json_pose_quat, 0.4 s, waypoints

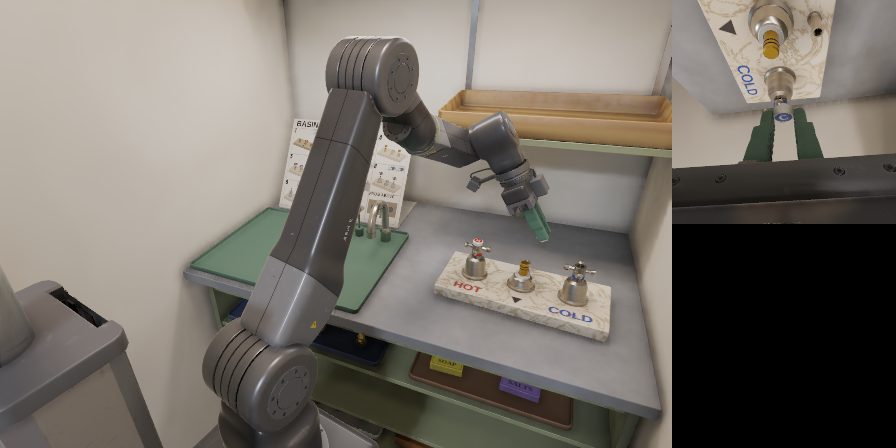R 646 -231 167, 3 -53 -85, 100 7 0, 19. Camera -201 -345 609, 70 53 -47, 58 -81 -6
{"arm": {"position": [0.646, -0.231, 0.167], "rotation": [0.199, 0.655, 0.704, -0.188], "gripper": 0.019}}

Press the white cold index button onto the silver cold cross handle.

{"arm": {"position": [0.644, -0.307, 0.146], "rotation": [0.180, 0.732, 0.623, -0.211], "gripper": 0.011}}
